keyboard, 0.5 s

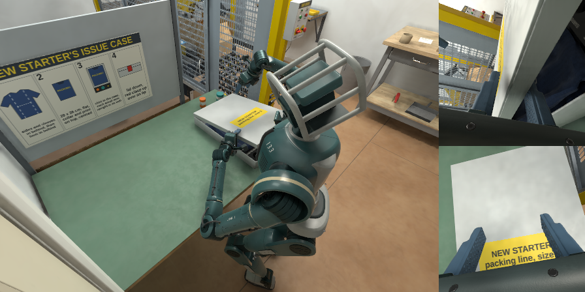R 134 629 1072, -30 90 32, 72 0 69, 74. L 111 771 865, 43 18 88, 4 97 -22, 33. Base. Camera 907, 1 70 71, 100 -2 0

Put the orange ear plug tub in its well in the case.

R> a40 f4 w41 e1 L> f1 x1
